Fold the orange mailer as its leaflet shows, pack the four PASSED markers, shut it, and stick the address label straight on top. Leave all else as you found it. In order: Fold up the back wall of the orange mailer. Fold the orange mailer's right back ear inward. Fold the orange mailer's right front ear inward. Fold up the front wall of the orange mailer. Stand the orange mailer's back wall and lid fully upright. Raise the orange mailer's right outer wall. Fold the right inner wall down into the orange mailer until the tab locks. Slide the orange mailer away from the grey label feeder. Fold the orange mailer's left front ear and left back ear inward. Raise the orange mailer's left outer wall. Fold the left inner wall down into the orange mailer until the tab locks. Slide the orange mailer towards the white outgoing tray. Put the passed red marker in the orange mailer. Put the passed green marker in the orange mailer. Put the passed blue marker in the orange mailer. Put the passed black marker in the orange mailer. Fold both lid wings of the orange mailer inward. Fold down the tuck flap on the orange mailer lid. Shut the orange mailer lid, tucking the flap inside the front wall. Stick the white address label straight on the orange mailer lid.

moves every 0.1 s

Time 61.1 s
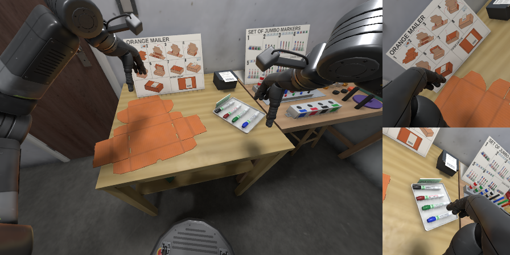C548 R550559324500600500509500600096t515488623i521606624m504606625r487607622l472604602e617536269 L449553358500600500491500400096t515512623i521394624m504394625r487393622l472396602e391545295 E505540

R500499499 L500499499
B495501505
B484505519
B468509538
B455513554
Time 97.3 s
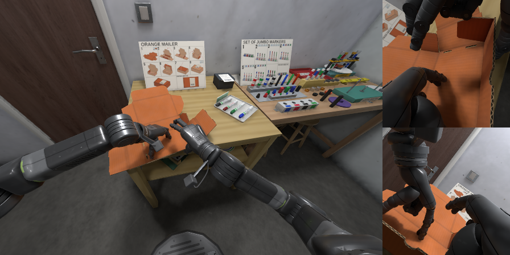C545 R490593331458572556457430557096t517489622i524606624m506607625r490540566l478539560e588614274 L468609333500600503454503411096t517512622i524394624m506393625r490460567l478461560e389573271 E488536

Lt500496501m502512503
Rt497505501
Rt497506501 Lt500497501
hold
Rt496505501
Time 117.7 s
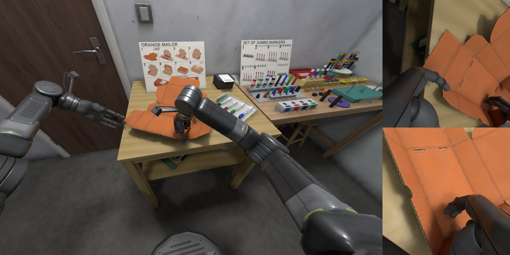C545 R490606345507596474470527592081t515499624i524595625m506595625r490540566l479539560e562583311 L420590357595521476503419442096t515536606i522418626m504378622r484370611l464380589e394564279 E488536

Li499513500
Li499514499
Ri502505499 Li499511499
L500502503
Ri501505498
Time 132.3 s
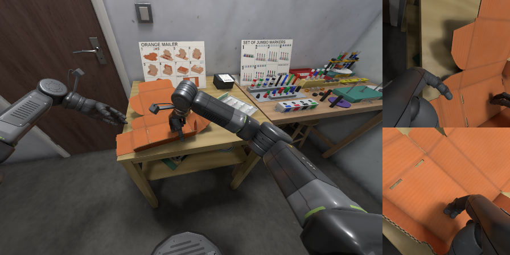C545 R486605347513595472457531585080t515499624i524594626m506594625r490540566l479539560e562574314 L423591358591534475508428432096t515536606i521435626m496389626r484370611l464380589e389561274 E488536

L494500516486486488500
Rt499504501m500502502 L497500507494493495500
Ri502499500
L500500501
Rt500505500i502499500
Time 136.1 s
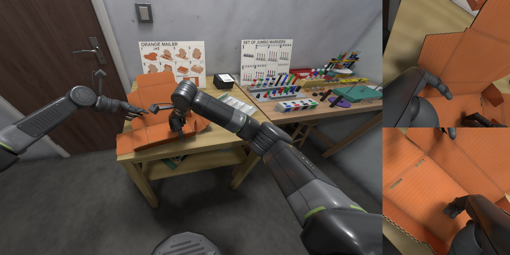C545 R486605347513595472457531585080t515499624i524595625m506594625r490540566l479539560e562574314 L449590362593538502526440424096t515536606i521435626m505378623r485370611l464379589e384561268 E488536

Ri503500501 L518507471525495511500m500501500l499500500
Rt499503501 L518510476519500517500m498501499l498500499
Rm500507502 L516508484513504525500m497500498
L513507491508505530500m497501499
L512507493507505531500m499503501l500501501
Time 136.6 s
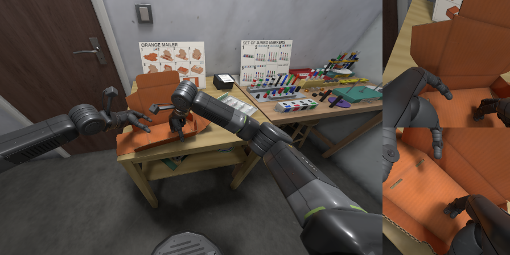C545 R486605347513595472457531585081t515498625i523595626m506595625r490540566l479539560e562574315 L455595352576563516539477411096t515536606i521435626m500376620r485370610l463379588e378557262 E488536

L510503496505504522500m504505503l501501502
Ri503500499 L508498499503503511500m509507505l502503504
Lm511509506l501500501
L506495502m511510506l501500500
Lm511511505l500499499
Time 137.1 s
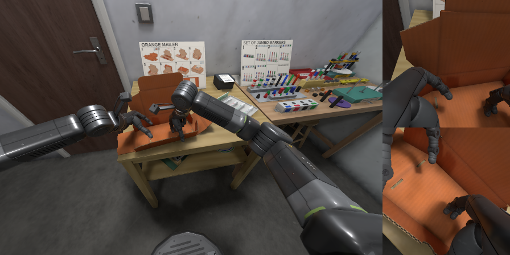C545 R487606347514595472457531585080t514497624i525593625m505593625r490540566l479539560e562574314 L455598351563575517541487410096t515536606i521435626m502378624r485370610l464380590e379555264 E488536

Rt500505500m502510501 Lm511511503
Ri502502500 Lm511507501
Rt501506500i502503500m503511501 Lm510502498
Rm503512501 Lm508498496
Rt500505501i501504500 Lm506497496
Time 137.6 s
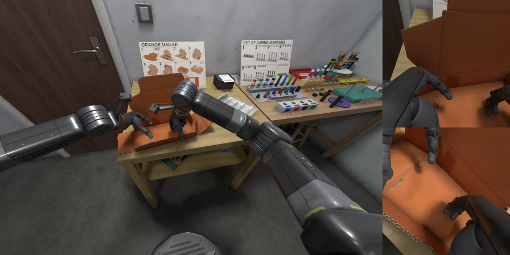C545 R487606347514595472457532585078t515499624i525593625m505592625r490540566l479539560e562574314 L455598351563576517541486410096t515536606i521435626m506378622r485370610l464379589e379555264 E488536

Rm504513501 Lm504498497l499499498
Ri501504500 Lm502500500l498497496
Rt500504501m505513501 Lm501503504l498498497
Rt500503501i501504500m505514500 Lm502507506r500501501l500501501
Ri500504500 Lm503507506l501502503
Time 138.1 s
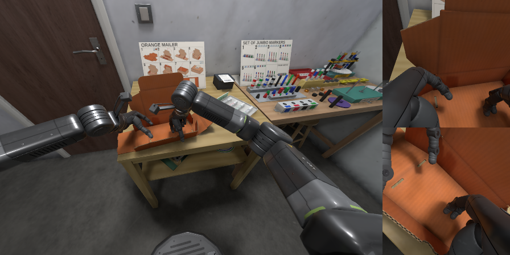C545 R487606347514595472457532585079t515499624i525594625m505593625r490540566l479539560e562574315 L455598351563575517540487409096t515536606i521435626m502375621r485370610l462378586e379555264 E488536

Rm506514501 Lm506510506l501502503
Rm505513501 Lm508512505
Ri501505500 Lm510510503
Lm510504500
Rm502514501 Lm509499497
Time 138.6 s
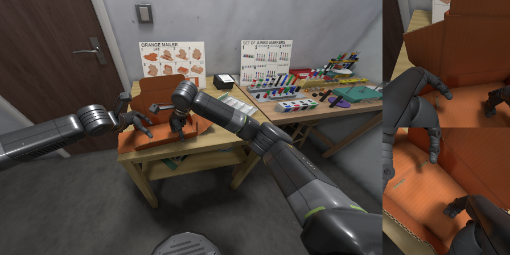C545 R486605347514595472457532584080t515498625i523593626m508594625r490540566l479539560e562574315 L455598351563576517540487409096t515536606i521435626m506380624r485370611l463379589e379555265 E488536

Rm502514500 Lm507495495l500500499
Ri502507499 Lm505495495l499497496
Rm501514500 Lm503498497
Lm501503500l500500499
Lm499507504l501502503
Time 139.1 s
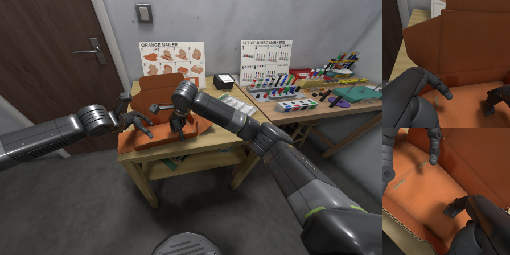C545 R486605347514595472457532584080t515499625i523594626m508595625r490540566l479539560e562574315 L456598351563575517540487409096t515536606i521435626m505374619r485370611l463377586e379555265 E488536

Ri502507498 Lm499508506l501502503
Rm500514500 L502497503502501499500m501507506r501500500
Ri503508498 L500500503502499491500m504507506
L500503503502497485500m507509506l500500499e493512490
Rm500514501 L502504503503496482500m508511504l498497496
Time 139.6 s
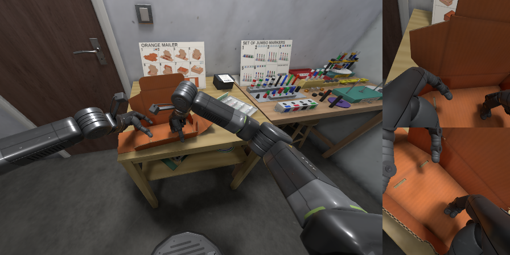C545 R486606347514595472457532584081t515499625i523595625m507595625r490540566l479539560e562574315 L455597352571568520540485410096t515536606i521435626m505378624r485370611l464379588e377558262 E488536

Ri503507499 L505504503504496484500m505507501r499500500l498497496
Rt501504500m499513501 L507503502505498489500m501499497l499500500
L507502502504499494500m496494495l501505505
Ri504507499 Lm491494494
Lm488498496
